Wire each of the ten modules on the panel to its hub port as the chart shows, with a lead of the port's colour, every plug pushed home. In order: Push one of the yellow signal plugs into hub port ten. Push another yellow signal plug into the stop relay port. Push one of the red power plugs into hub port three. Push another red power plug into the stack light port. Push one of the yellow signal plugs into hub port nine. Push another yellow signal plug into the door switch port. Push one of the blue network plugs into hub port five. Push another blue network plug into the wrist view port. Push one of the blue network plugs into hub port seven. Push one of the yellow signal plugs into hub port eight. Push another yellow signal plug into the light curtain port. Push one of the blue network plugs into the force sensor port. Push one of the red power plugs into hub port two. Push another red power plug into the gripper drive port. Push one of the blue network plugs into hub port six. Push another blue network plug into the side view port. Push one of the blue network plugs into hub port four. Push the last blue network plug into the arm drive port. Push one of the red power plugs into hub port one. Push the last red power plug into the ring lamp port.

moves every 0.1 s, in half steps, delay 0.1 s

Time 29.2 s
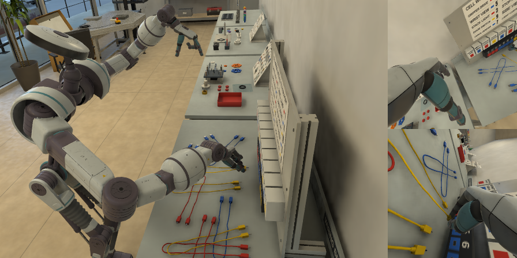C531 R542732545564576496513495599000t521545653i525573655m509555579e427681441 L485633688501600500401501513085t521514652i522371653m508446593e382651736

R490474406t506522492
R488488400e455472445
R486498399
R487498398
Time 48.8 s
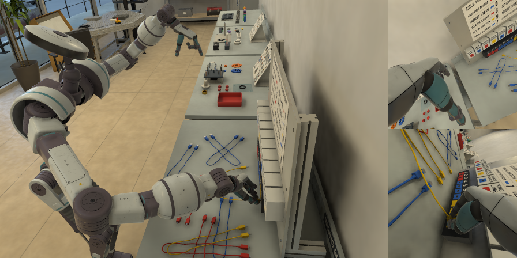C531 R550734494565575491520494598000t522544653i525573655m509556578e412677425 L484633688501600500401501513085t521514652i522371653m508446593e382651736

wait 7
R510502498
R517502497
R522504495
R525506494e515498511
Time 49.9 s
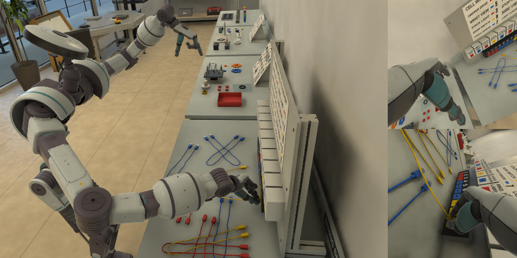C531 R551734494565576491520494598000t523544653i525573655m509556578e412677425 L484633688501600500401501513085t521514652i522371653m508446593e382651736

R520506496
Rt500522492
R508506497
R501504498
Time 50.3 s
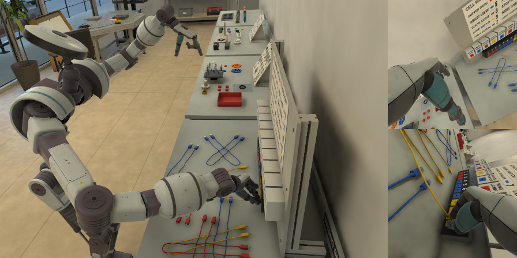C531 R552734494565576491519494598000t524544653i525573655m509556578e413676426 L484633688501600500401501513085t521514652i522371653m508446593e382651736

R501504498
R500502500
hold
R501502498
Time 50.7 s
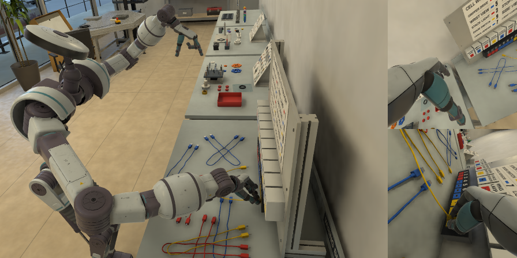C531 R551734494565575491520494598000t522544653i525573655m509556578e412676425 L485633688501600500401501513085t521514652i522371653m508446593e382651736

hold
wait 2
Rt503521493
hold
hold
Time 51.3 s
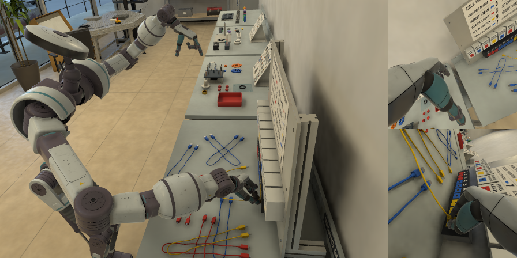C531 R551734494565575491520494598000t522545653i525574655m509556578e412676425 L485633688501600500401501513085t521514652i522371653m508446593e382651736

hold
hold
Rt504521492
hold
hold
hold
hold
hold
hold
hold
hold
hold
Rt505521493
hold
hold
hold
hold
hold
hold
hold
hold
hold
hold
hold
hold
hold
hold
Rt506522492
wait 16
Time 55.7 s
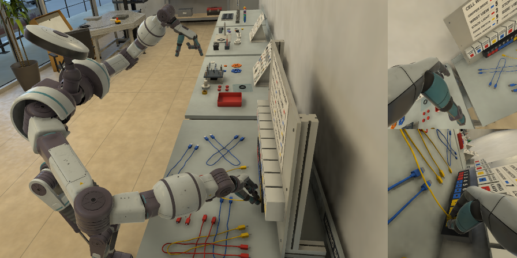C531 R551734494565575491520494598000t522545653i525574655m509556578e412676425 L485633688501600500401501513085t521514652i522371653m508446593e382651736

hold
hold
hold
hold
hold
hold
hold
hold
hold
hold
hold
Rt507522492
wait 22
Rt504512496i501488496
Rt500501500i500499500
Rt500499500i500501500
hold
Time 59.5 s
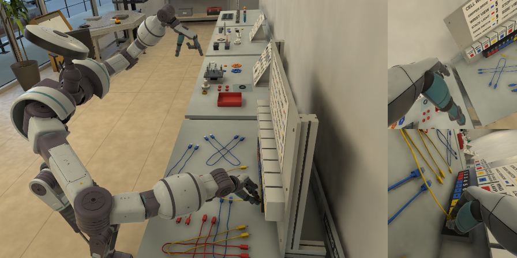C531 R551734494565575491520494598001t522544653i524574655m509556578e412676425 L485633688501600500401501513085t521514652i522371653m508446593e382651736

Rt501499500i500500499
Ri500500499
Rt501496500i500504500
hold
Rt500497500m500500501
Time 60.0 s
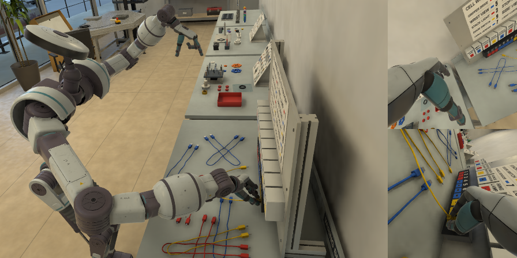C531 R551734494565575491520494598005t523541653i524577655m509556578e412676425 L485633688501600500401501513085t521514652i522371653m508446593e382651736

Rt499498500i499500500m500499506
R499498502m500500507
R495492502t499499500m500500507
R489484504t499499500m500499508
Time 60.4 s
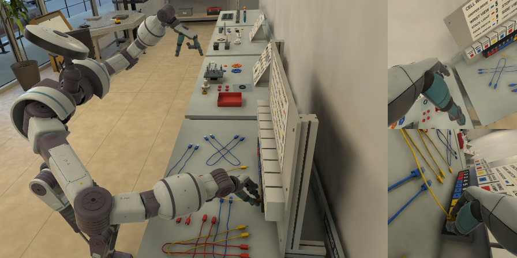C531 R551734494565575491520494598009t523538653i524580655m509555582e412676425 L485633688501600500401501513085t521514652i522371653m508446593e382651736

R481476509m500498505
R472472523500496500500m500499504
R466474542500494500500m500500502
R470480561500492500500e505488498
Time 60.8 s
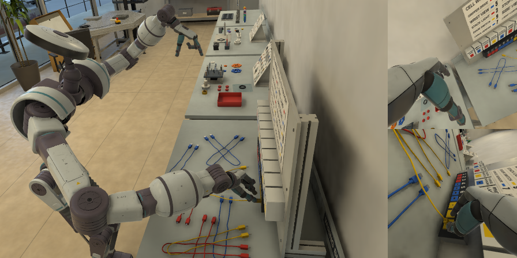C531 R547729496565575492519494598009t522537653i523579655m509554591e410674422 L485633688501600500401501513085t521514652i522371653m508446593e382651736

R481488581502488501500e522494514
R494494596501486503500m500500501
R502500604499484502500
R506504605499484502500
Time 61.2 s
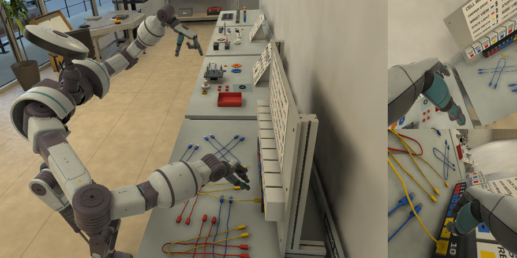C531 R543726512565576497511494599009t522537653i523579655m509554592e414673425 L485633688501600500401501513085t521514652i522371653m508446593e382651736

R508500604502484501500e550510549
R507498606502484501500e552506551
R506500604500484500500e550508555
R508500604500484500500e548510559
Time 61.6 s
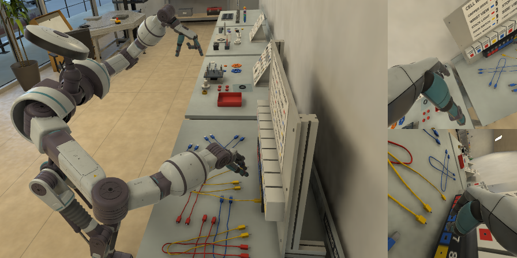C531 R544726535565576505499494600009t522537653i523579655m509554593e424675435 L485633688501600500401501513085t521514652i522371653m508446593e382651736

R507504602500484500500e545512562
R507510588500486500500e538512557
R504516570502490501500
R503520547502494501500
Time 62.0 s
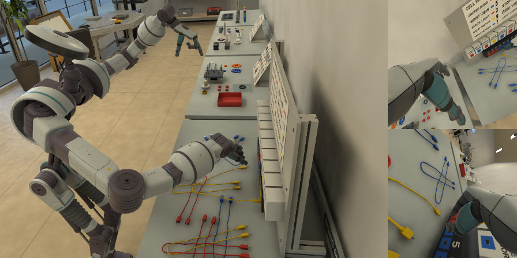C531 R545727555564576511489494599009t522537653i523579655m509554593e434677448 L485633688501600500401501513085t521514652i522371653m508446593e382651736

R502518525500496500500
R500510509
hold
hold
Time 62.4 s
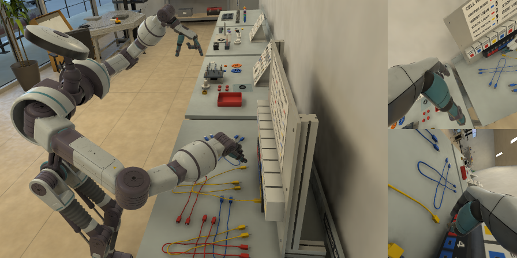C531 R546731564563576514485494599009t522537653i523579655m509554593e437680454 L485633688501600500401501513085t521514652i522371653m508446593e382651736

hold
hold
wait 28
R500510500
R498520499
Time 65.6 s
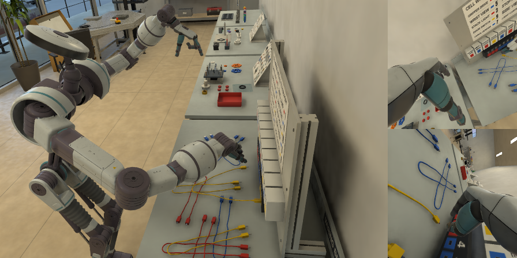C531 R546731564563576514485494599009t522537653i523579655m509554593e436680453 L485633688501600500401501513085t521514652i522371653m508446593e382651736

R498536499500502500500
R498544499
R498546499e496516505
R499536497
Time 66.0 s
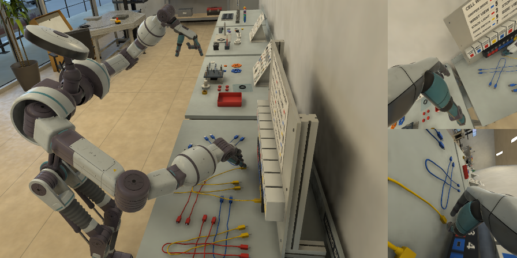C531 R545739564563576514486494599009t522537653i523579655m509554593e435684454 L485633688501600500401501513085t521514652i522371653m508446593e382651736

R498526499
R499516502
R502506501
hold
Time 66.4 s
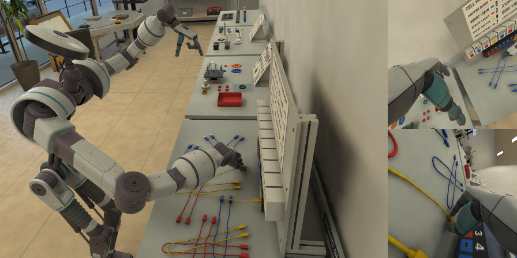C531 R545744564563576514486494599009t522537653i523579655m509554593e435686455 L485633688501600500401501513085t521514652i522371653m508446593e382651736

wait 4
Rt500501500i500498500
Rt500504500i500495500
Ri500494500
Rt501504500i501494500
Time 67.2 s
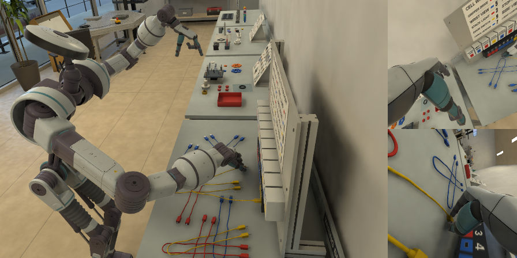C531 R545744564563576514486494599005t521540653i524576655m509554593e435686455 L485633688501600500401501513085t521514652i522371653m508446593e382651736

Rt501504500i501494500
Rt501503499i501496499
Rt501511497i502489496m500500497
Rt502516495i503484494m500499496
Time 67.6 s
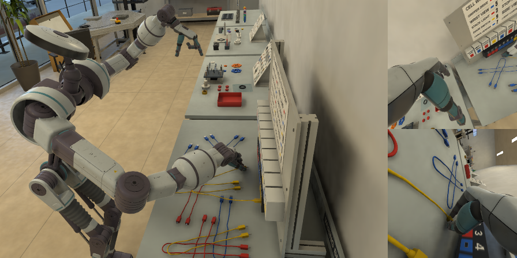C531 R545744564563576514486494599002t521541653i524573655m509554593e435686455 L485633688501600500401501513085t521514652i522371653m508446593e382651736

Rt501510497i501490496m500499496
Rt501509497i501491497m500500496
Rm500500496
Rm500500496
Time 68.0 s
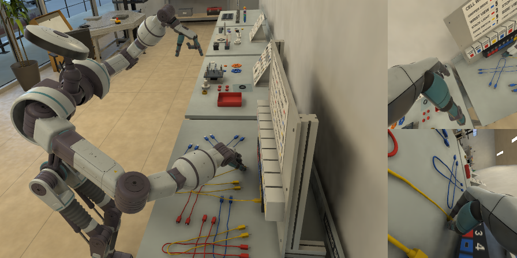C531 R545744564563576514486494599000t521542653i524572655m509553588e435686455 L485633688501600500401501513085t521514652i522371653m508446593e382651736

hold
Rm500500496
hold
Rm500500496
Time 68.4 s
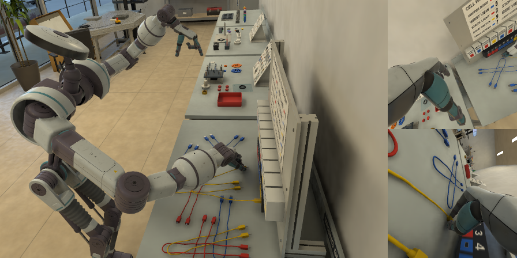C531 R545744564563576514486494599001t521542653i524572655m509554583e435686455 L485633688501600500401501513085t521514652i522371653m508446593e382651736

hold
Rm500501498
hold
Rm500502499
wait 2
R498494499
R498488499
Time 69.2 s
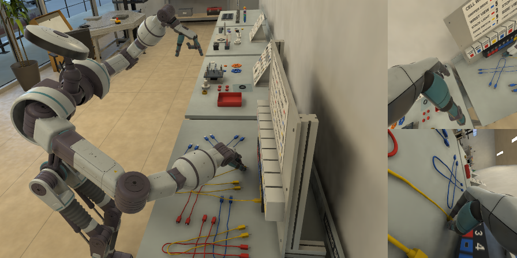C531 R545744564563576514486494599002t521542653i524572655m509556579e435686455 L485633688501600500401501513085t521514652i522371653m508446593e382651736

R499474493500502500500
R498458486
R497442472502502501500
R494436456502504501500e487462459
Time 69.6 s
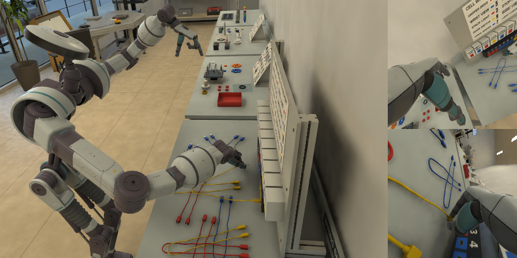C531 R545738562563576513486494599002t521542653i524572655m509556579e435684453 L485633688501600500401501513085t521514652i522371653m508446593e382651736

R491434441500506500500
R491436428500508500500t502509498
R487448417499510502500
R487452411499510502500t502512497i502488496
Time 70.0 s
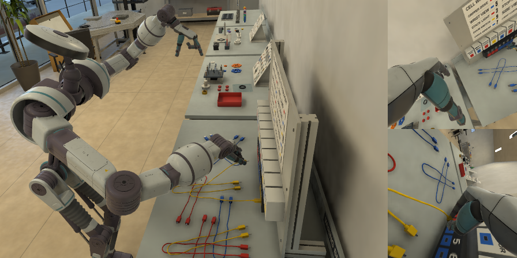C531 R543725550564576511491494599002t521542653i524572655m509556579e430676443 L485633688501600500401501513085t521514652i522371653m508446593e382651736

R485456410500510500500t502514496i502485495e458470442
R485458410502510501500t503516495i503483494e455470443
R486456408500510500500t502514496i502485495e456472447
R486458408500510500500t503516495i503484494e453474453
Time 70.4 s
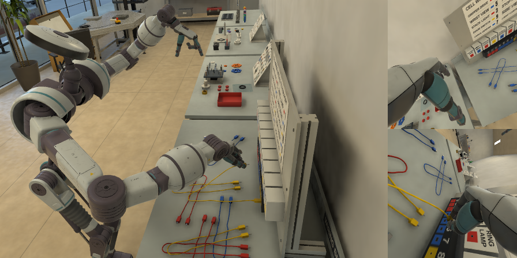C531 R540715531564576506499494600001t521542653i524572655m509556579e421670430 L485634688501600500401501513085t521514652i522371653m508446593e382651736

R488458409500510500500t502511497i502488496e454474455
R488458409499510502500t502508497i502491497e453474457
R487464411499510502500t502511497i502489497e455478463
R492460415500510500500t502510497i501491497e458478466
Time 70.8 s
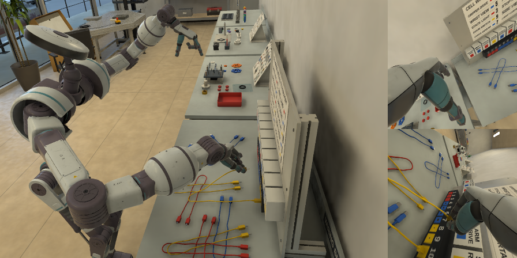C531 R537706511564577501506494600002t521542653i525572655m509556579e411665420 L485634688501600500401501513085t521514652i522371653m508446593e382651736

R499472428500508500500t502509498e470486478
R513488442499506502500e487494490
R525498463t501509498e504498502
R533512480e515506511
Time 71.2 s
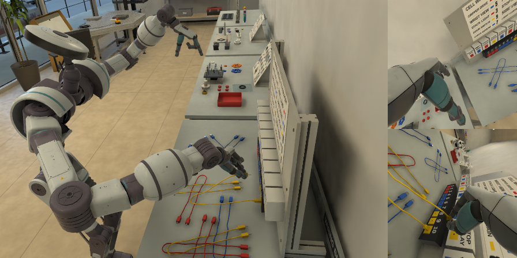C531 R537700496564576497511494599002t522542653i524572655m509556579e404661415 L484633688501600500401501513085t521514652i522371653m508446593e382651736

R530514492
R520510496
R507506499
hold
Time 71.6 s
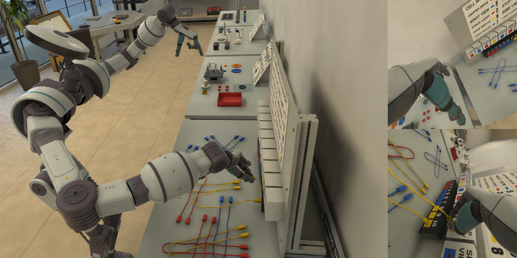C531 R543702492564577497512494599002t521542653i524572655m509556579e407663417 L485634688501600500401501513085t521514652i522371653m508446593e382651736

hold
hold
R502500501
hold
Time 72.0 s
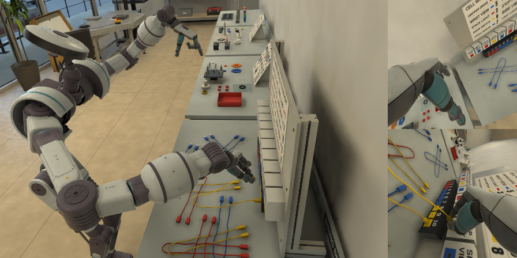C531 R543702492564577497512494599002t521542653i524572655m509556579e407663417 L485633688501600500401501513085t521514652i522371653m508446593e382651736

hold
hold
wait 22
R506498501502506501500
R512498503501510503500
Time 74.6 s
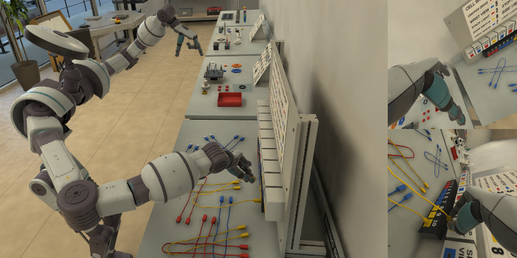C531 R544702492564577496513494599002t521542653i524572655m509556579e408663417 L485633688501600500401501513085t521514652i522371653m508446593e382651736

R512498503501508503500
R510500502
R509500500
R509500500
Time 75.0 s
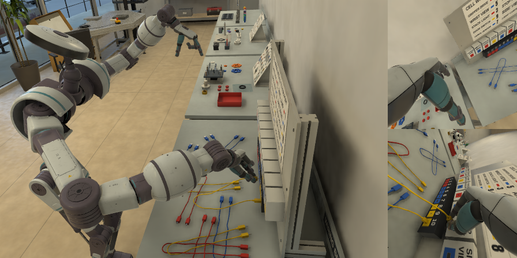C531 R546702492562578494518493598002t521542653i524572655m509556579e409662418 L485633688501600500401501513085t521514652i522371653m508446593e382651736

R507500499
R505500498
R505500498
R504500500
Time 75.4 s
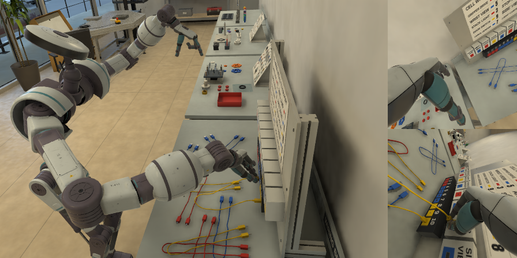C531 R547702492563578494518493598002t521542653i524572655m509556579e411663419 L485633688501600500401501513085t521514652i522371653m508446593e382651736

R504500500
R504500500
hold
Rt501512496i502490496
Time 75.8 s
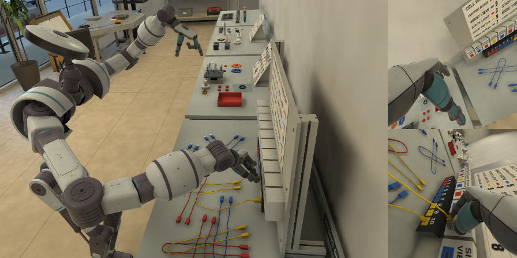C531 R548702492563578494518493598002t522542653i524572655m509556579e411663420 L485633688501600500401501513085t521514652i522371653m508446593e382651736

Rt501514496i502487496
Rt501516495i502485495
Rt501513496i502487496
R503500499t502515495i503485495
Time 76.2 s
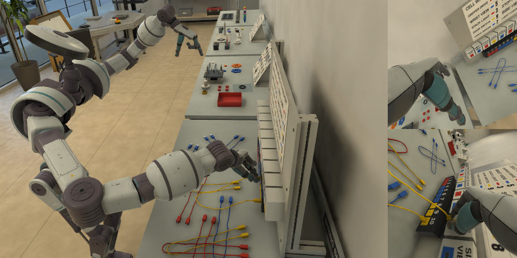C531 R548702492563578494518493598001t522542653i524572655m509556579e411663420 L485633688501600500401501513085t521514652i522371653m508446593e382651736

Rt502517494i503483494
Rt502519493i503480492
Rt502520493i503479492
hold
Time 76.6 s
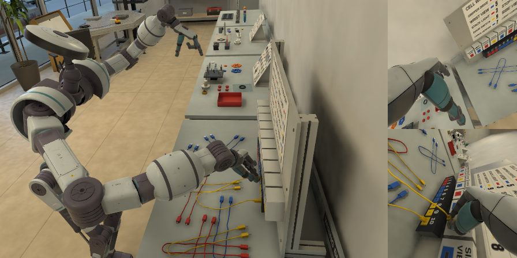C531 R548702492563578494518493598001t522543652i524572655m509556579e411663420 L485633688501600500401501513085t521514652i522371653m508446593e382651736

R505502498
R512504497
R517504497
R519504497
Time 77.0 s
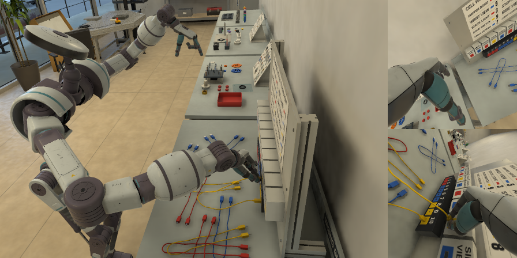C531 R550702492563578494517493598001t522543652i524572655m509556579e412663420 L484633688501600500401501513085t521514652i522371653m508446593e382651736

R519504497
R521506496
R520506496
hold
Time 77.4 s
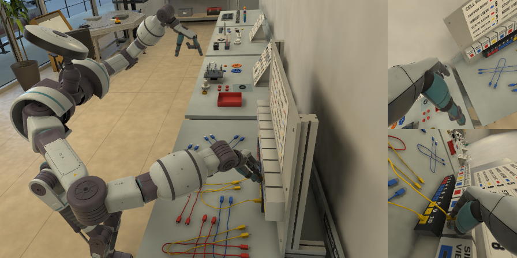C531 R551702491562578494517493598001t523543653i525571655m509556579e414663422 L484633688501600500401501513085t521514652i522371653m508446593e382651736

R508506497
R503506499e497492497
R501504498
R498502499
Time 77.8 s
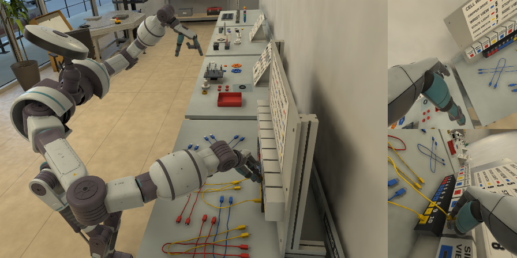C531 R551702491563578494518493598001t522543652i524572655m509556579e413663422 L484633688501600500401501513085t521514652i522371653m508446593e382651736

hold
Rt503518494i503480492
Rt503514496i503484495
Rt502510497i502489496m500500499
Rt502508498i502491497
Ri501491497
hold
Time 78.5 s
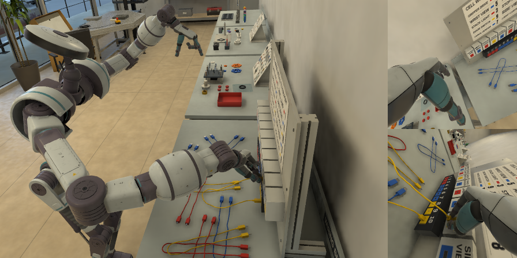C531 R551702491563578494518493598001t521542653i525572655m509556578e413662421 L485633688501600500401501513085t521514652i522371653m508446593e382651736

Rm500500501
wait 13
Rt503509498
hold
hold
Rt503511497i501489496
Rt504513496i502486495
Rt504511497i502489497
Rt503509498i501491498
Rt503510497i501490497
Rt503512496i502487495
Rt503511497i502488496
Rt503509498i501491497
Rt503510497i501490497
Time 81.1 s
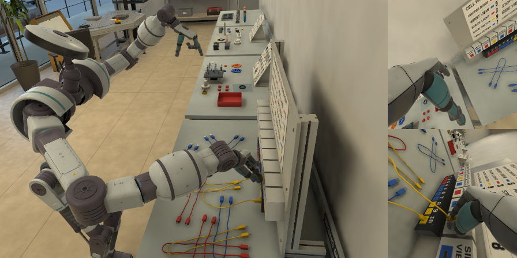C531 R551702491563578494518493598002t522542653i524572655m509556579e413662421 L485633688501600500401501513085t521514652i522371653m508446593e382651736

Rt504511497
Rt503509497i501491497
Rt503509498
hold
hold
Rt504511497i502489497
Rt503509497i501491497
hold
Rt504511497i502489496
Rt503509498i501491497
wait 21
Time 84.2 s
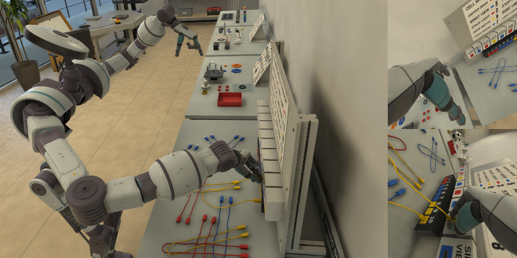C531 R551702491563578494518493598002t522542653i524572655m509556579e413662421 L485633688501600500401501513085t521514652i522371653m508446593e382651736

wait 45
Rt503508498i501494498
Rt501503499i500498499
Rt500499500i500501500
hold
Rt500499500
Rt500499500i500501500
Rt500497500i499503500
Rt500496500i499503500
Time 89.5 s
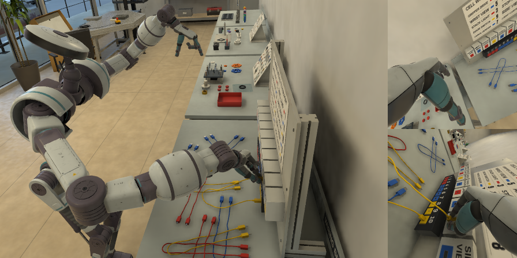C531 R551702491563578494518493598005t522540653i524574655m509556579e413662421 L485633688501600500401501513085t521514652i522371653m508446593e382651736

Rt500498500i499503500m500500502
Ri500502500m500501505
Rm500500506
R497496501i500501500m500498509
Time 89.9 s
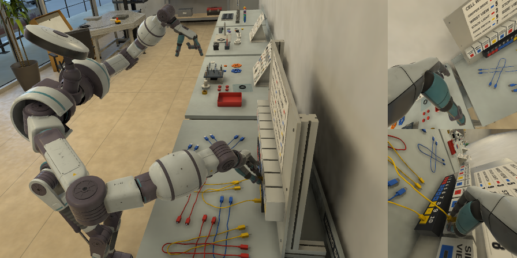C531 R551702491563578494518493598010t522537653i523578655m509556582e413662421 L485633688501600500401501513085t521514652i522371653m508446593e382651736

R493490501m500498507
R482480496m500500503
R471474491m500500503
R462478477
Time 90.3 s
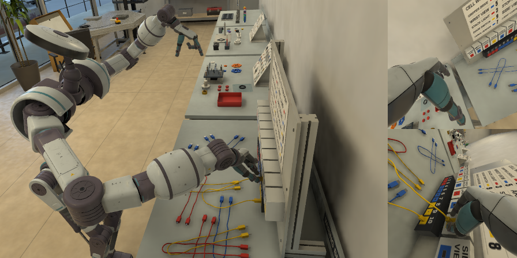C531 R548700491563578494518493598009t522537653i523579655m509555589e412661420 L485634688501600500401501513085t521514652i522371653m508446593e382651736

R455490458
R457514439500498500500m499500502
R464534423498498499500e444508468
R472552415m500500501e449512473
